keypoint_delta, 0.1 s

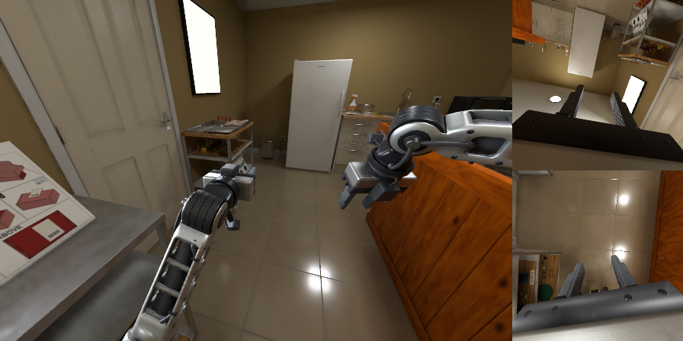R 241 250 342, -1 93 38, 100 0 2, 50. L -37 208 436, 24 9 97, -97 0 24, 50. Base. Camera 1256, 0 43 90, 100 0 0

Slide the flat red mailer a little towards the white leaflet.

R500500500 L499501501501499499501499499 B499500516
